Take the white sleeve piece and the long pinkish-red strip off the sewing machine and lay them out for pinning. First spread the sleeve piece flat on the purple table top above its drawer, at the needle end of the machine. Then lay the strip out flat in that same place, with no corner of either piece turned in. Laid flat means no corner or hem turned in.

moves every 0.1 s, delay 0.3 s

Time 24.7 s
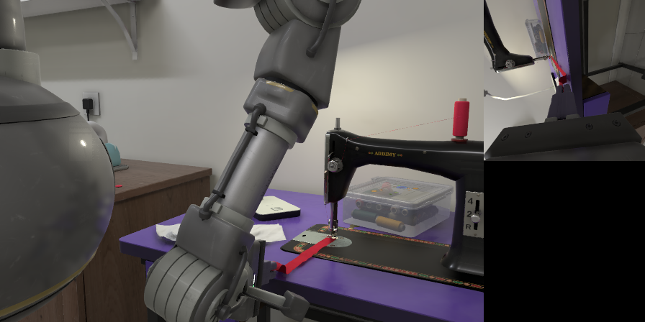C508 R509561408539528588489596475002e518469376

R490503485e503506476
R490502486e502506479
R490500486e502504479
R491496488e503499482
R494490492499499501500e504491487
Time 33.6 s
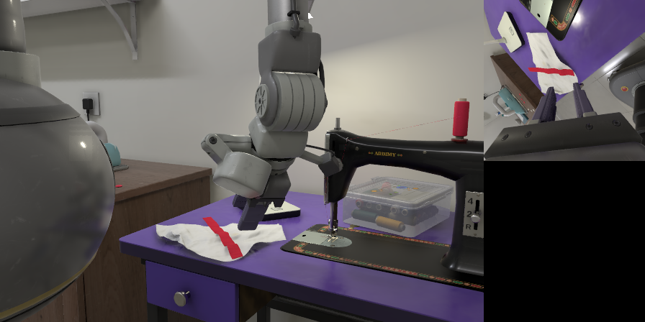C508 R501541420480580556517559421035e502408399

hold
R500498499499501500500
hold
hold
hold
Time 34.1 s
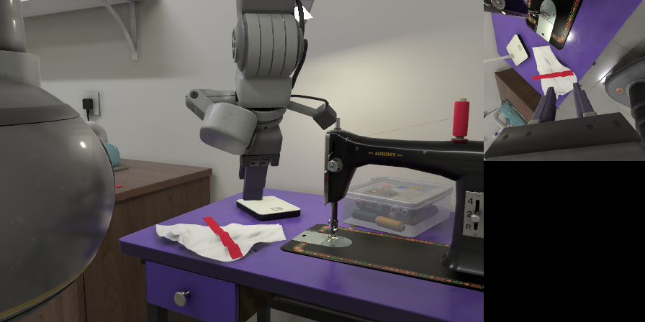C508 R503532417493585553512553416035e497399398

hold
R500499500
hold
hold
hold
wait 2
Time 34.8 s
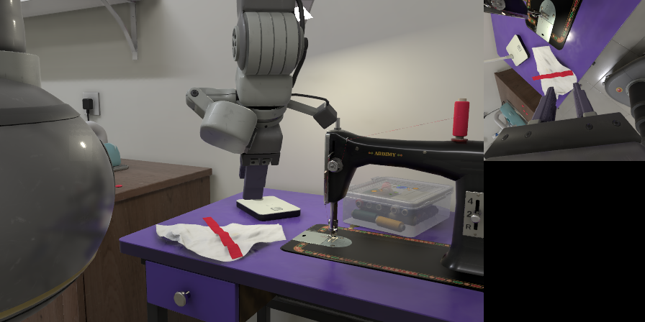C508 R503532417492585552512553416035e497399398

hold
hold
R500500500
hold
hold
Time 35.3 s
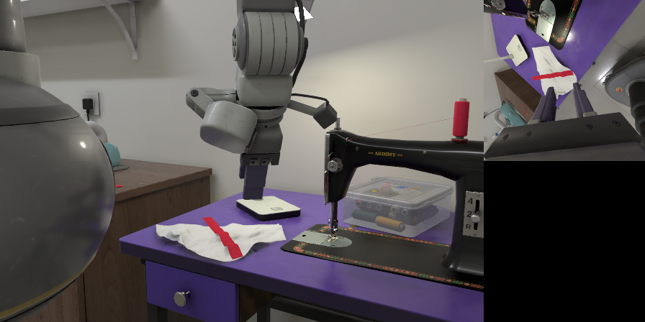C508 R503532417492585552512553416035e497399398

hold
hold
hold
hold
hold
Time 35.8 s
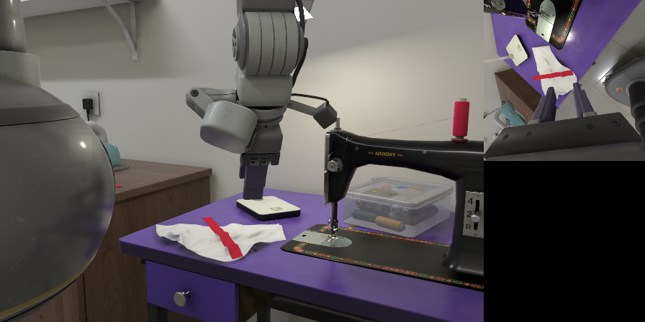C508 R503532417492585552512553416035e497399398

done
